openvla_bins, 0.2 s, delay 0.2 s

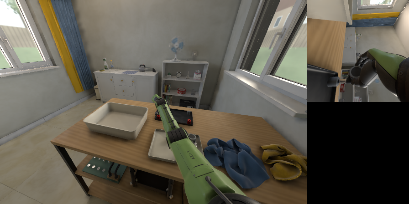R 52 -4 924, 42 13 90, -72 -56 42, 42, tips 15 19 124, 24 76 126, 6 76 125, -10 43 56. Base. Head -35 28. Camera 1284, 0 -88 -47

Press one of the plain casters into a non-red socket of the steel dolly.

128 129 128 128 128 128 72 128 128 128 128 128 128 128 128 128 128 128 128 128 128 128 128 128
